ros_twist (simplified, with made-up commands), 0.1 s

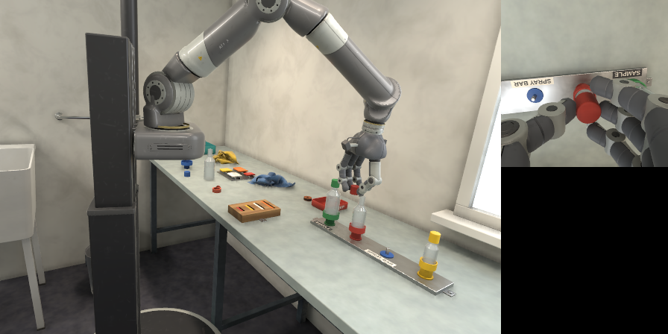R 614 -215 207, -2 12 -99, -16 98 12, 22, tips 0 -20 175, 30 14 176, 0 25 178, -30 14 176. Base. Camera 22 -997 482, 29 92 -25, 96 -28 7

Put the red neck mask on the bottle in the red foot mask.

twist: {linear: {x: 0.168, y: 0.083, z: -0.013}, angular: {x: 0.00, y: 0.00, z: 0.00}}
gripper: {position: 0.007}
thumb: {thumb_x: 0.000, thumb_y: 0.000, thumb_z: 0.000}
index: {index_x: 0.000, index_y: 0.000, index_z: 0.000}
middle: {middle_x: 0.000, middle_y: 0.000, middle_z: 0.000}
ring: {ring_x: 0.000, ring_y: 0.000, ring_z: 0.000}
cmd_vel: {linear: {x: 0.000, y: 0.000}, angular: {z: 0.00}}
